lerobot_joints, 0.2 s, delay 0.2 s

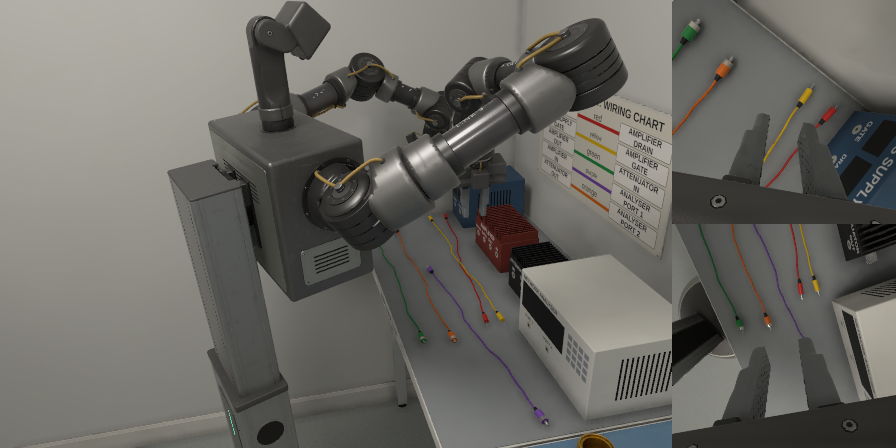R joints 124 27 -105 132 -65 17 -46, 407 -140 323, 6 11 -99, 89 -46 0, 26. L joints 104 15 -137 69 -70 12 55, 637 344 169, 4 36 -93, 100 5 6, 26. Torso joints 839. Base. Camera -291 -931 836, 38 81 -45, 88 -47 -11
{"right_j1.pos": 123.7, "right_j2.pos": 27.1, "right_j3.pos": -105.4, "right_j4.pos": 131.9, "right_j5.pos": -64.5, "right_j6.pos": 17.2, "right_j7.pos": -46.1, "right_grip.pos": 24, "left_j1.pos": 103.6, "left_j2.pos": 15.0, "left_j3.pos": -136.6, "left_j4.pos": 68.7, "left_j5.pos": -69.9, "left_j6.pos": 12.4, "left_j7.pos": 55.1, "left_grip.pos": 24, "t1.pos": 838.9, "forward.pos": 0.0, "left.pos": 0.0, "turn_left.pos": 0.0}

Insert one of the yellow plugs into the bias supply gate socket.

{"right_j1.pos": 117.5, "right_j2.pos": 20.4, "right_j3.pos": -109.3, "right_j4.pos": 130.6, "right_j5.pos": -65.6, "right_j6.pos": 3.6, "right_j7.pos": -4.6, "right_grip.pos": 24, "left_j1.pos": 88.9, "left_j2.pos": 13.1, "left_j3.pos": -131.2, "left_j4.pos": 53.4, "left_j5.pos": -67.3, "left_j6.pos": -2.0, "left_j7.pos": 28.0, "left_grip.pos": 24, "t1.pos": 839.1, "forward.pos": 0.0, "left.pos": 0.0, "turn_left.pos": 0.0}
